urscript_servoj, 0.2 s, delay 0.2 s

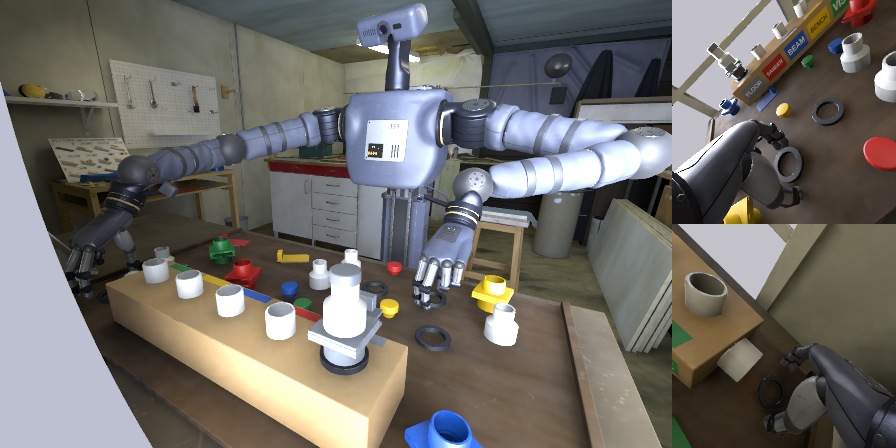R joints 74 37 -77 55 -109 47 -169, 741 -298 43, 2 0 -100, 98 17 2, 77, tips 15 1 124, 24 93 126, 6 93 125, -10 41 66, -21 39 60. L joints 61 72 -86 134 32 -60 67, 430 236 24, 2 -1 -100, -99 17 -2, 64, tips 15 -7 124, 24 -86 125, 6 -86 125, -10 -40 66, -21 -39 60. Torso joints 659. Base. Camera 972 344 321, -82 -49 -29, -51 86 0
servoj([1.2863, 0.6389, -1.3402, 0.9640, -1.9042, 0.8287, -2.9578]) # right
rq_move(51) # right
set_thumb([0.015, 0.001, 0.124]) # right
set_index([0.024, 0.093, 0.126]) # right
set_middle([0.006, 0.093, 0.125]) # right
set_ring([-0.010, 0.041, 0.066]) # right
set_little([-0.021, 0.039, 0.060]) # right
servoj([1.0596, 1.2612, -1.4971, 2.3401, 0.5576, -1.0436, 1.1653]) # left
rq_move(84) # left
set_thumb([0.015, -0.007, 0.124]) # left
set_index([0.024, -0.086, 0.125]) # left
set_middle([0.006, -0.086, 0.125]) # left
set_ring([-0.010, -0.040, 0.066]) # left
set_little([-0.021, -0.039, 0.060]) # left
set_torso([0.659])
set_base([0.000, 0.000, 0.0000])

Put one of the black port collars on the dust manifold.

servoj([1.2866, 0.6352, -1.3401, 0.9578, -1.9029, 0.8285, -2.9609]) # right
set_middle([0.007, 0.092, 0.125]) # right
set_little([-0.021, 0.039, 0.059]) # right
servoj([1.0521, 1.2614, -1.5012, 2.3396, 0.5410, -1.0378, 1.1624]) # left
rq_move(146) # left
set_thumb([0.015, -0.013, 0.124]) # left
set_index([0.024, -0.077, 0.125]) # left
set_middle([0.006, -0.078, 0.125]) # left
set_base([0.000, 0.000, 0.0005])
